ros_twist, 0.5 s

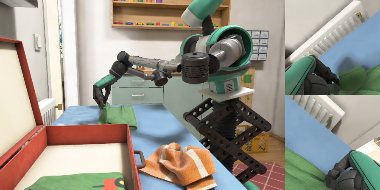R 643 -163 49, -1 0 -100, 100 1 -1, 0, tips 15 40 125, 22 49 125, 8 51 126, -12 47 121, -27 49 110. L 632 145 101, 0 0 -100, -100 -1 0, 0, tips 16 -41 125, 22 -54 127, 4 -50 125, -12 -47 122, -28 -49 109. Base. Camera 578 1138 304, -12 -98 -17, -99 13 1

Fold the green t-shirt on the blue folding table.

right_twist: {linear: {x: 0.049, y: 0.000, z: -0.019}, angular: {x: 0.00, y: 0.00, z: 0.00}}
right_gripper: {position: 0.000}
right_thumb: {thumb_x: 0.000, thumb_y: 0.000, thumb_z: 0.000}
right_index: {index_x: 0.000, index_y: 0.000, index_z: 0.000}
right_middle: {middle_x: 0.000, middle_y: 0.000, middle_z: 0.000}
right_ring: {ring_x: 0.000, ring_y: 0.000, ring_z: 0.000}
right_little: {little_x: 0.000, little_y: 0.000, little_z: 0.000}
left_twist: {linear: {x: 0.104, y: 0.001, z: 0.009}, angular: {x: 0.00, y: 0.00, z: 0.00}}
left_gripper: {position: 0.000}
left_thumb: {thumb_x: 0.000, thumb_y: 0.000, thumb_z: 0.000}
left_index: {index_x: 0.000, index_y: 0.000, index_z: 0.000}
left_middle: {middle_x: 0.000, middle_y: 0.000, middle_z: 0.000}
left_ring: {ring_x: 0.000, ring_y: 0.000, ring_z: 0.000}
left_little: {little_x: 0.000, little_y: 0.000, little_z: 0.000}
cmd_vel: {linear: {x: 0.000, y: 0.000}, angular: {z: 0.000}}
